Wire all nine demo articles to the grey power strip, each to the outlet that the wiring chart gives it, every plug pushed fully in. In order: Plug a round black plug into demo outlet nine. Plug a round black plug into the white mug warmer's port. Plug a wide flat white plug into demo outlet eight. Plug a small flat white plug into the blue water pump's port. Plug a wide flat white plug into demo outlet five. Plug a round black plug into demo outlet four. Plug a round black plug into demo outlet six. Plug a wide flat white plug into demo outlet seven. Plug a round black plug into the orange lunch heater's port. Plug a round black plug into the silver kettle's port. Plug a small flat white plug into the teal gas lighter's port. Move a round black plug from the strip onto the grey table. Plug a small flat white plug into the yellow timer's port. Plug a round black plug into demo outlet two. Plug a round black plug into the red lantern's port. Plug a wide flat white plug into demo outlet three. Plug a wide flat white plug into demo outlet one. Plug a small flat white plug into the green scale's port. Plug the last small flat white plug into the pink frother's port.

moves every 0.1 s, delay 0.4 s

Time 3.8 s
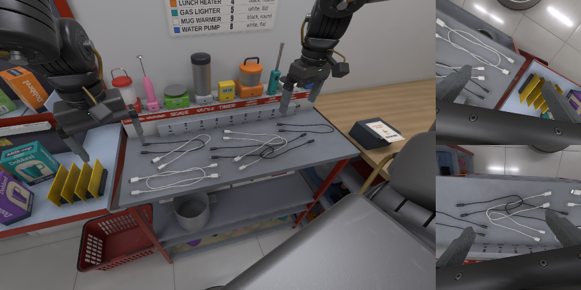C545 R558582370500600500414500449110e600498325 L440583324500600500414500448110e426486262 E470545

hold
R500498500 L500498500
R500492500e500492500 L500492500e500492500
R500484500e500484500 L500484500e500484500
R500476499e500477500 L500477499e500477500
R500472499e499474498 L500472499e501475498
R500471499e499474498 L500471499e501475498
R500475500e499476499 L500474500e500476499
R499477500e500478500 L500477500e500477500
R499478500e500478501 L500479500e500478500
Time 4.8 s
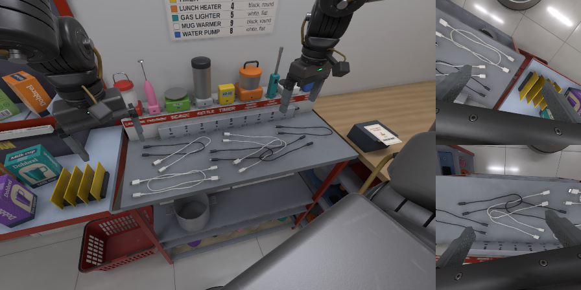C545 R558582370500600500414500449110e600497325 L440582325500600500414500448110e426486262 E470545

R500477500e500478500 L500478500e500478500
R500479500e500478500 L500479499e499478501
R500478500e500478500 L499478500e500478501
R500480499e500479501 L499480500e500478501
R500484500e502481503 L500485500e499481503
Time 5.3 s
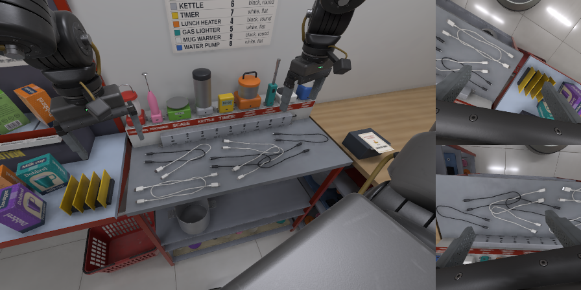C545 R558581370500600500414500448110e600497325 L440581325500600500414500448110e427486261 E470545

R500492500 L500492500
hold
L500500500
hold
hold
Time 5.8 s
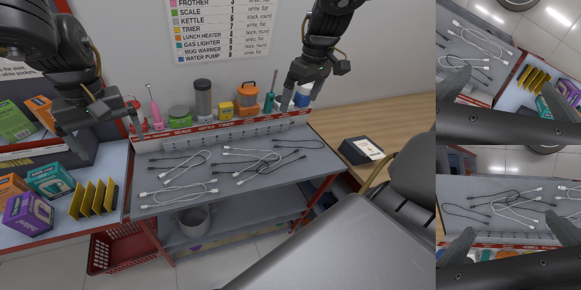C545 R558582370500600500414500449110e600497325 L440582325500600500414500448110e426486262 E470545

hold
B500500498
B500500493
B500500485
B500500476
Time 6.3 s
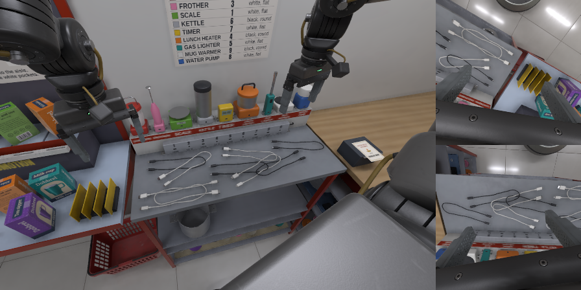C545 R558582370500600500414500449110e600498325 L440583325500600500414500448110e426486262 E470545

B500500467
R502500499 B500500459
B500500451
L501500500 B500500444
R501499500 B500500438
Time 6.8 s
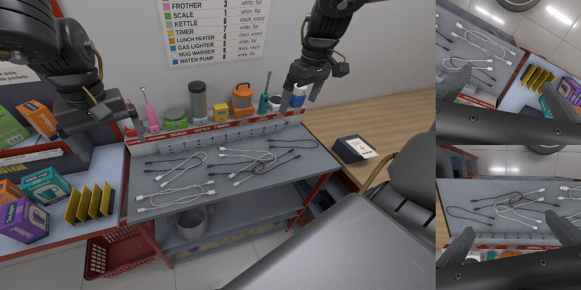C545 R558582370500600500414500449110e601498325 L440583325500600500414500448110e427486262 E470545

B500500433
R501500499 L501499500 B500500427
R501500499 B500500423
B500500419
B500500417
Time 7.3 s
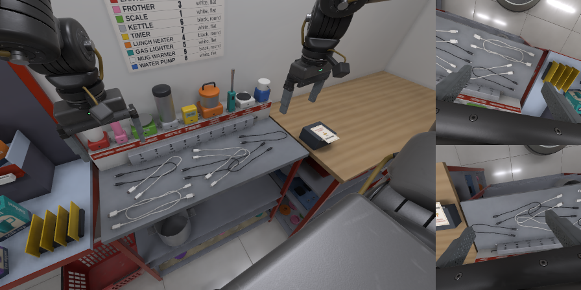C545 R558582370500600500414500448110e601498325 L440583325500600500414500448110e426486262 E470545

B500500415
B500500414
R500499499 L500500499 B500500414
B500500416
B500500418
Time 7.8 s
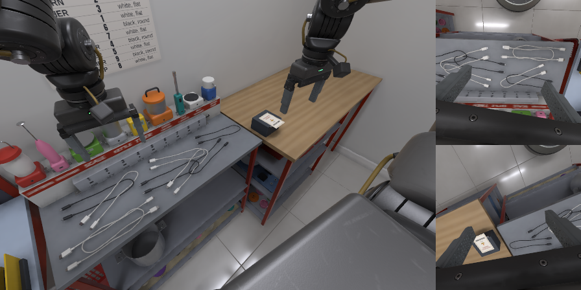C545 R558582370500600500414500449110e601498325 L440583325500600500414500448110e426486262 E470545

B500500419
B500500423
B500500429
B500500434
B500500441
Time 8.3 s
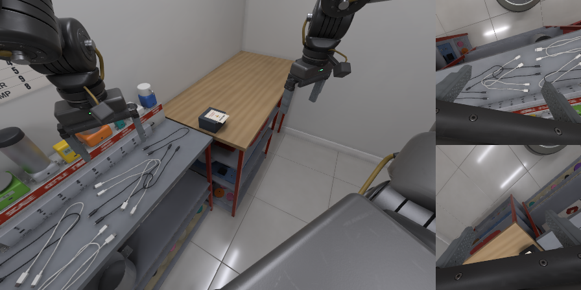C545 R558582370500600500414500448110e604498322 L440583325500600500414500448110e428486265 E470545

R498500499 B500500447
B500500454
B500500462
R499499500 L498500499 B500500470
R498499500 B500500478
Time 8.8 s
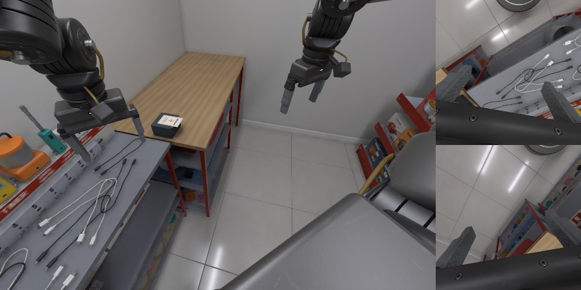C545 R558582370500600500414500448110e601498325 L440583325500600500414500448110e426486262 E470545

B500500487
R497500500 B502500495
B510500500
B523500501
B537500501
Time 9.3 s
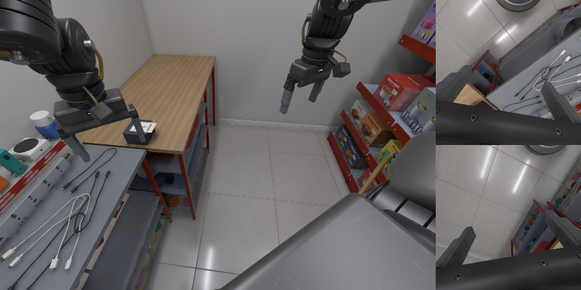C545 R558582370500600500414500448110e600498325 L440583325500600500414500448110e426486262 E470545

R497502506 B549500500
L496503506 B557500500
B561500500
B561500501
B558500500
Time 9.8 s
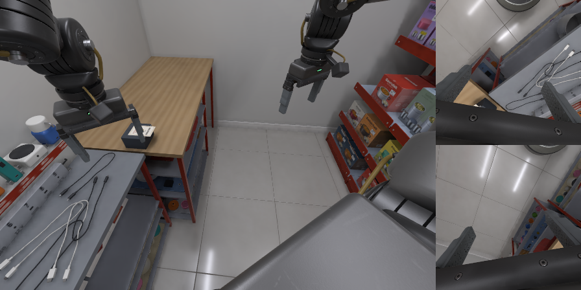C545 R557582370499600501414500448110e599498328 L440582325500600501414500448110e425487264 E470545

B550500500
B539500500
B526500500
B511500501
B502500505
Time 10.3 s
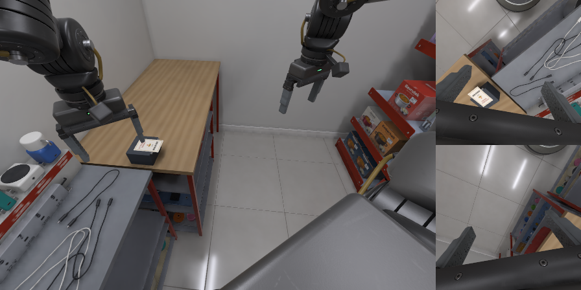C545 R558583370500600500414500449110e601498325 L440583324500600500414500448110e427486262 E470545

B499500514
R501498496 B500500524
R497500501 B500500535
L495502503 B500500544
B500500553
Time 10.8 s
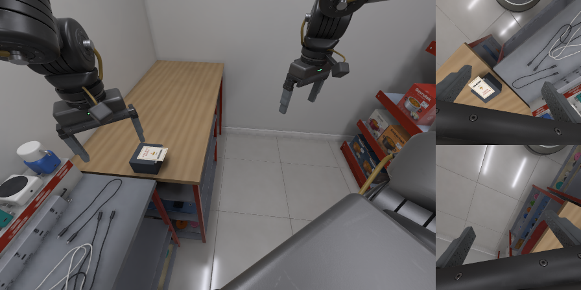C545 R558583369500600499414500449110e601498324 L440583324500600499414500448110e427486260 E470545

R499499499 B500500561
R499498497 B500500568
B499500573
B499500577
B500500580
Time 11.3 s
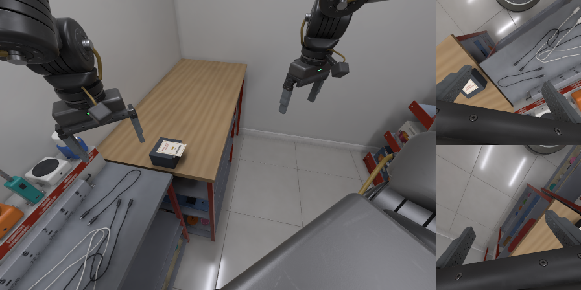C545 R557583370500600500414500448110e598498327 L439583324500600500414500448110e425486260 E470545

L499500500 B501500583
B500500583
B500500584
B500500580
B500500577
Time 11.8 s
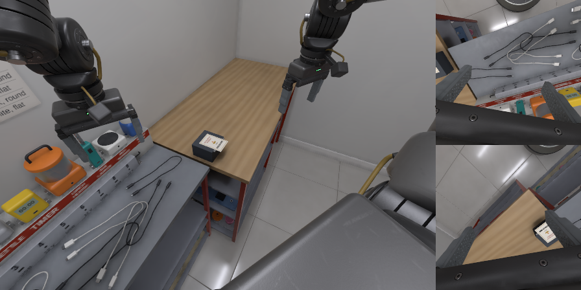C545 R557582370500600500414500448110e600498326 L439583324500600500414500448110e426486262 E470545

B500500573
L501500500 B500500567
B500500559
B500500553
B500500544
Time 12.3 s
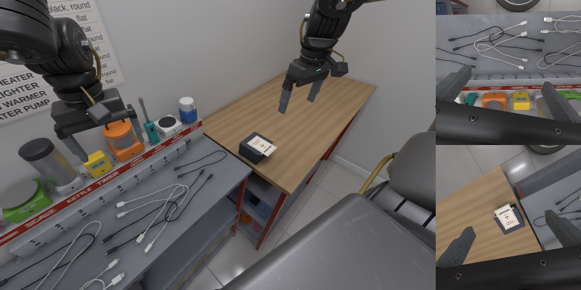C545 R557582370500600500414500448110e600498326 L439583324500600500414500448110e426486262 E470545

R501500499 L501500500 B500500534
R502500499 L502500500 B500500524
B500500514
R503500500 L502499501
hold
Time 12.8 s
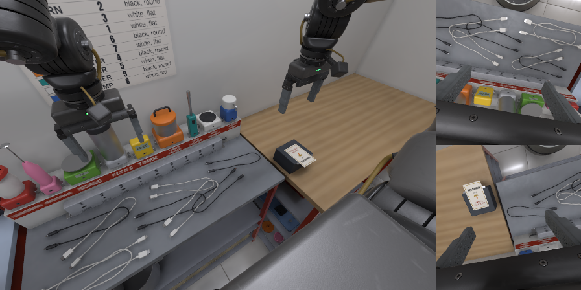C545 R557582370500600500414500448110e600498326 L439583324500600500414500448110e426486262 E470545

L501500500
hold
hold
hold
L492503496499493499460
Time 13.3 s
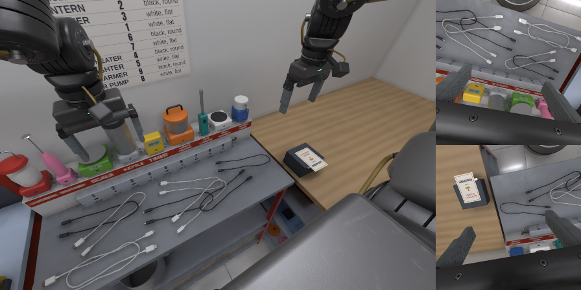C545 R558582370500600500414500449110e600498325 L440583325500600500414500448110e426486262 E470545

L484506491498484498460
L475509487497477497460
L470511484496473496460e462509496
L466513482496469495460e447517494
L464513481496465495460e438522491
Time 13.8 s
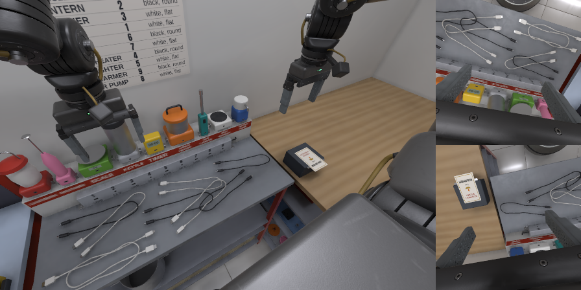C545 R558582370500600500414500449110e600498325 L439583324500600500416500446110e425487262 E470545

L463514480496464494467e436526486
L462514479497464494500e436529480
L462514479498465494500e439531474
L463513480499465494500
L463514480500464493500
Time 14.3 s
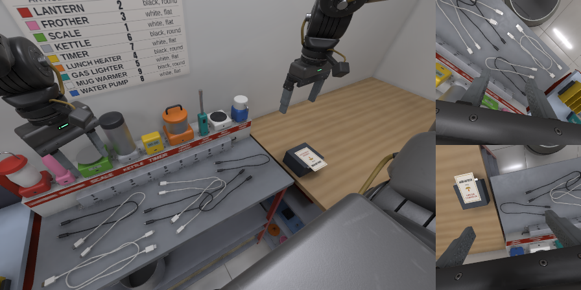C545 R558582370500600500414500448110e600498325 L425589316509600496451501413048e404493259 E470545

L464514480501464493500
L463514480501464493500
L463514480502465494500e461530454
L463514480503464495500e464532451
L463514480504464495500e470530449
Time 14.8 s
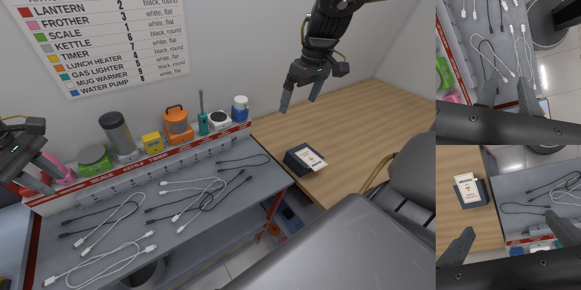C545 R558582370500600500414500448110e600498325 L408595307520598501504500400029e375506245 E470545

L463514480505464495500e477526449
L463514480505464496500
L463513480505464497500
L463514480506464497500
L463514480507464498500e490532454
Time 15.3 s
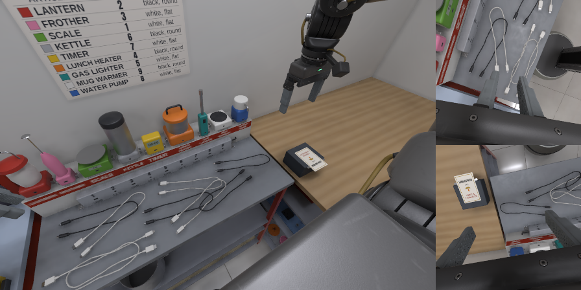C545 R558582370500600500414500448110e600498325 L390602297524595519561500421029e357520222 E470545

L463514480507465499500
L465513481506467500500
L469512483505470500500
L474509487505474500500
L480508489504480501500
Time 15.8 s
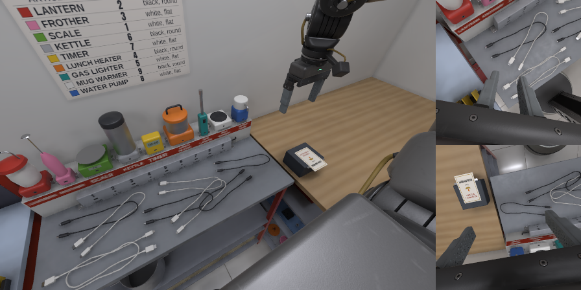C545 R558582370500600500414500448110e600498325 L370610286510590542597500477029e350534198 E470545

L488505493502488501500
L495502497
hold
hold
hold
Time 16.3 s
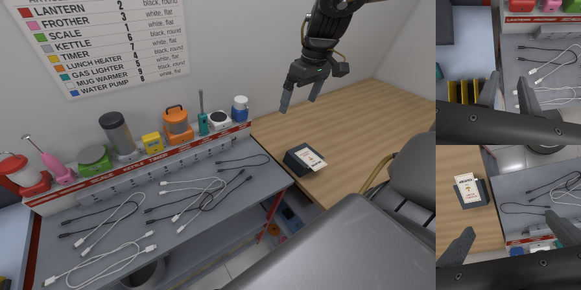C545 R558582370500600500414500448110e600498325 L355615278488586550597499525029e350543186 E470545

R501500500
R502500500500499500500
R506500501501498501500
R510500501502496501500
R515500502503494501500
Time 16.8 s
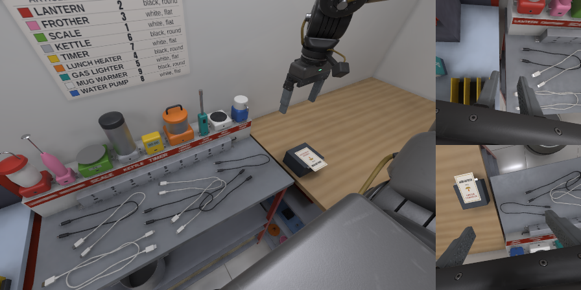C545 R558582370500600500414500449110e600498325 L354616278485586549596500529029e350543185 E470545

R519501502503492502500
R522502502504490502500e520507487
R524504502504488502500e522508485
R526507501505486502500e524511484
R526510501506484503500e528517484
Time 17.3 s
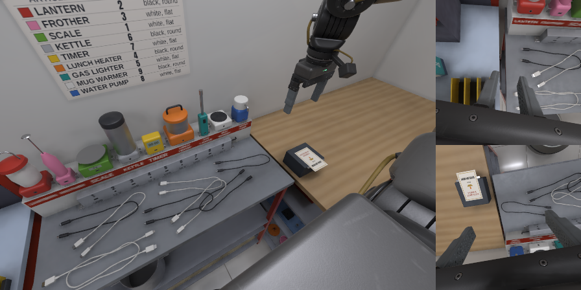C545 R561582370499600502417500444110e604499324 L354616278485586549596500529029e350543185 E470545

R526513500506482503500
R525516499506480502500
R522520498507478502500
R517523499507475502500
R512527499508472501500e525536490
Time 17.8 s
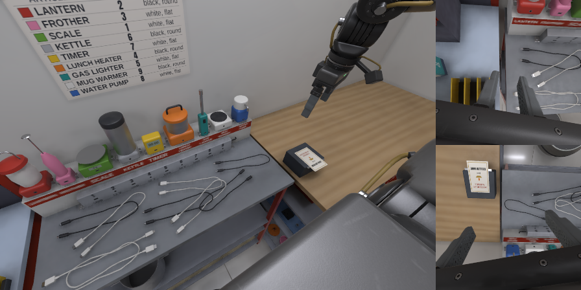C545 R573585371493599509431502428110e616505317 L354616278485586549596500529029e350543185 E470545

R506530499509470501500e522540494
R498532500509468500500e519542498
R492532501510466500500e514543502
R485532502511464499500e510543506
R477530503512463498500e506542510
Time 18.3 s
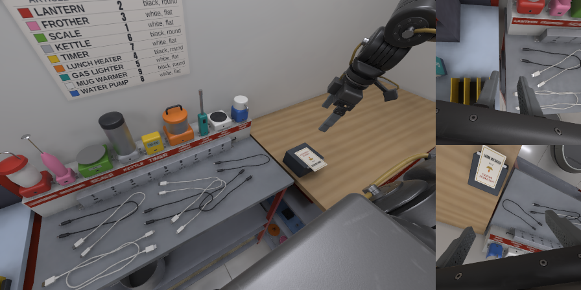C545 R583595371483597516465509407110e630519310 L354616278485586549596500529029e350544185 E470545

R471528504513461497500e501540515
R466525506514460497500e496538519
R462520507516459496500e493533521
R460516507517459495500e489527524
R459512507518459494500e486522525
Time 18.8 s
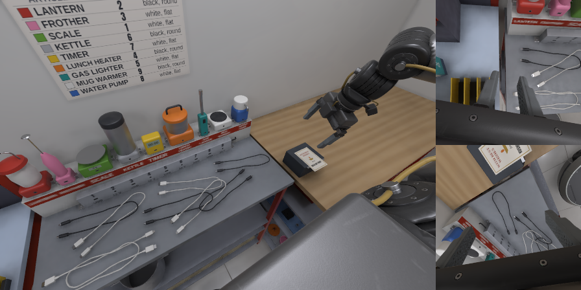C545 R578611372472594520522526406110e636540312 L354615278485586549596500529029e349543185 E470545

R459508507518460493500e483518526
R460504507518462492500e481513526 Le501500500
R461500507518463491500e481508526
R464497508519465491500e481503525
R468496507518467490500e481499522 Le500501500
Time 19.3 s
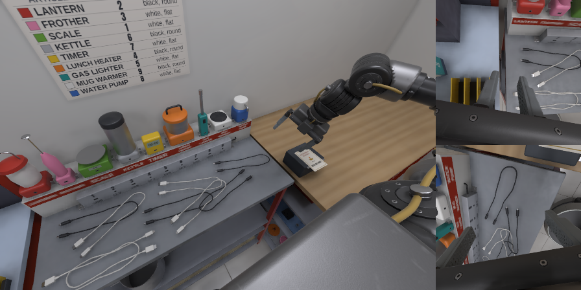C545 R559621375464591523577542452110e632556322 L354616278485586549596500529029e349543185 E470545

R472494507517470491500e482497520
R475492506516472491500e483494518
R478492505515475491500e484493515 Le500500500
R482492505513479491500e486491513 Le500501500
R486493505511482492500e488491510
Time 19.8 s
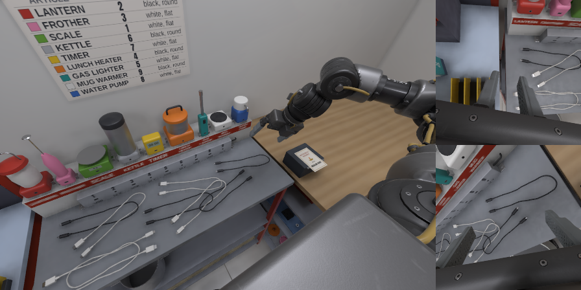C545 R541622378462588528592533519110e622560334 L354616278485586549596500529029e350544185 E470545

R488493504510485493500e491493508
R491495503508489495500e493496506
R494496502505492496500e495495504
R497498502503496498500
R499499501
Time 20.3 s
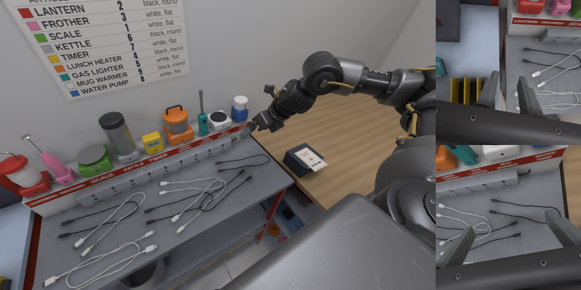C545 R530617381463587533579510561110e614556342 L354616278485586549596500529029e350544185 E470545

hold
hold
E509497
E532489
E563478
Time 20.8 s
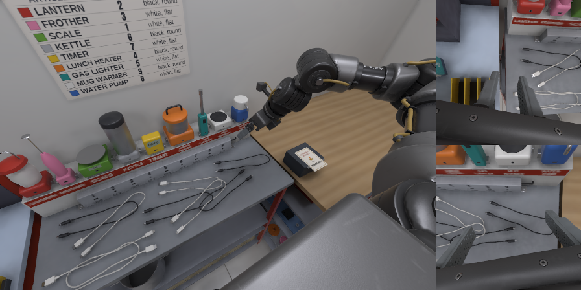C545 R528616382464586537571500570110e612554344 L354616278485586549596500529029e350544185 E470545

E588470
E595468
E579473
hold
hold
hold
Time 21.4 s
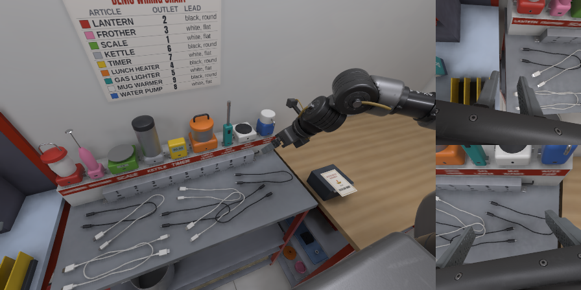C541 R557617373472586543584500555110e632555319 L366617305495586551600500509029e343545216 E481541

hold
hold
hold
hold
R498507503500494500460
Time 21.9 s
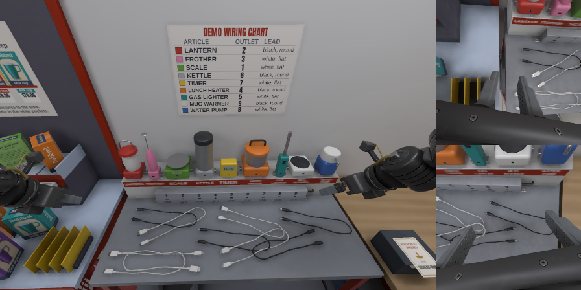C536 R593619352484586549595500530110e651557280 L391619338509586551598500482029e345547258 E497536

R495517506501488500460
R491530511501481501460
R488540515501475501460
R486547518502470502460
R485550519502467502460
R485550519502467502460
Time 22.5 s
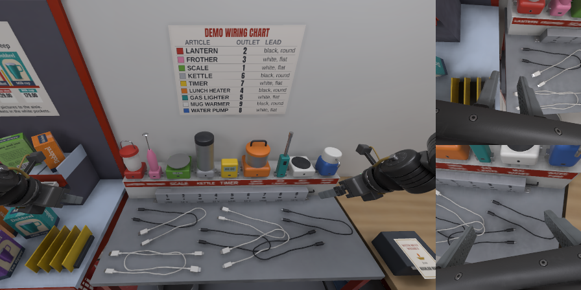C536 R593622353481586548593500537107e651558279 L392619339510586551598500482029e345547259 E497536

R485550519502467502473
R486549518502469502500e473519539
R487545517502471502500
R489535513501477502500
R492525509501484501500
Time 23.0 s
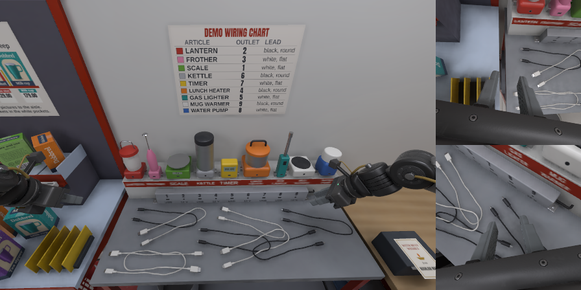C536 R585646362456584532560501580028e647568287 L392619338509586551598500482029e345547259 E497536

R496513504501491500500
hold
R500500500500500500500
R501499500
hold
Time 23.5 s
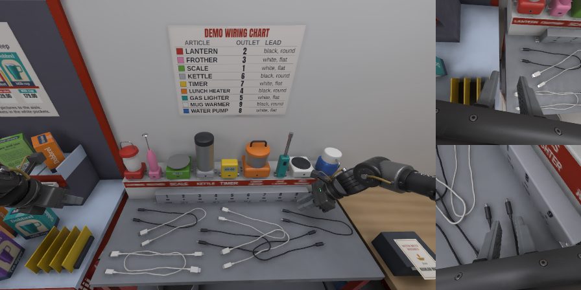C536 R580665368444582513524500597023e633576303 L392619338509586551598500482029e345547258 E497536

R496502501
R489508503
R482514505
R478518506
R481519506
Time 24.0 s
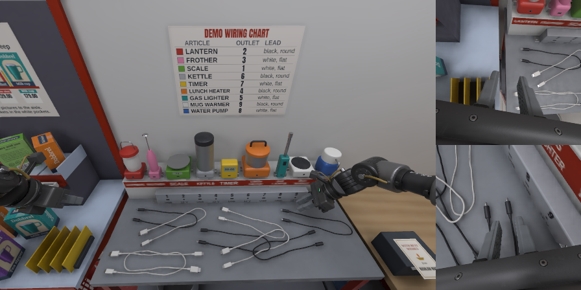C536 R580665369444582513523500597023e632577305 L392619338509586551598500482029e345547259 E497536

R488516504
R495513501
R498511500
R500508499
R500505500
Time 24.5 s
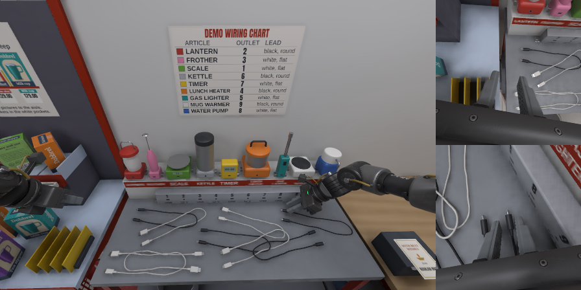C536 R572672371444582513523500597023e626582309 L392619338509586551598500482029e345547258 E497536

hold
hold
R500499500500500500477
hold
hold
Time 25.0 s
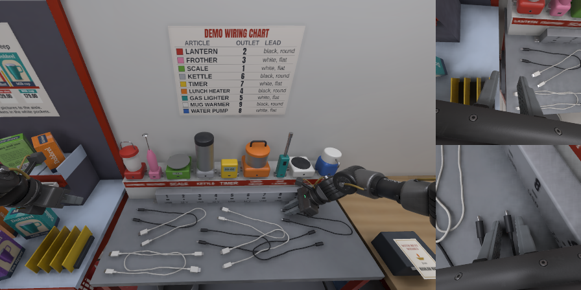C536 R570677371444582513523500597023e624585310 L392619339509586551598500482029e345547259 E497536

hold
hold
hold
hold
hold
R500490499
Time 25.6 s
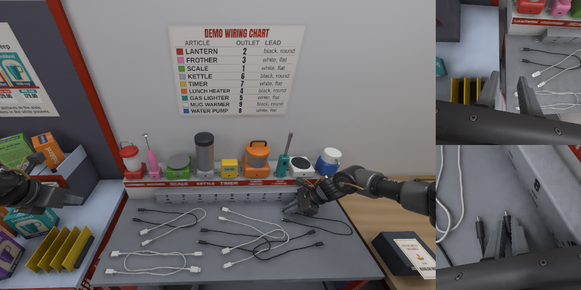C536 R571677371444582513523500597010e624585310 L392619338509586551598500482029e345547259 E497536

R500478497500501500500
R503466496500508500500
R507462494500517500500
R510471493500525500500
R511485494500530500500
R512495495500533500500
R512497496500534500500
R512497496500535500500
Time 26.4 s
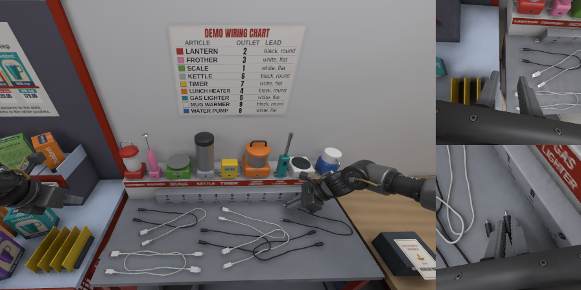C536 R571667370445582517530500595010e631579305 L392619338510586551598500482029e345547258 E497536

R512496496501535500500e507499491
R512497495501534500500
R512497496500534500500
R512504497500533500500
R511512499500530500500
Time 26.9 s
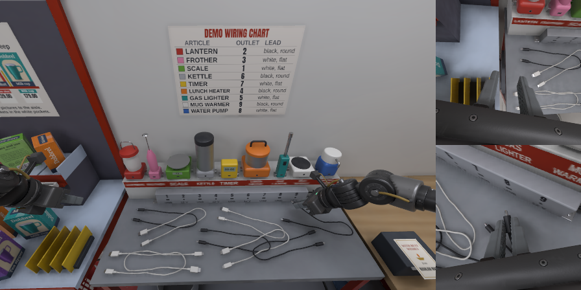C536 R577661368462582542574500567010e641579294 L392619338509586551598500482029e345547259 E497536

R506520501500519499500
R503522503500509499500
R501515501
R501506500
hold
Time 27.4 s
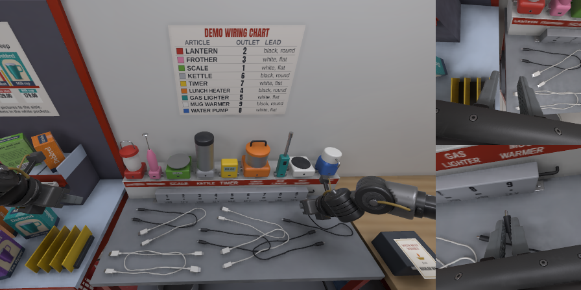C536 R583661366493582557599501511010e639581295 L392619339509586551598500482029e345547259 E497536

hold
hold
hold
hold
R499499501
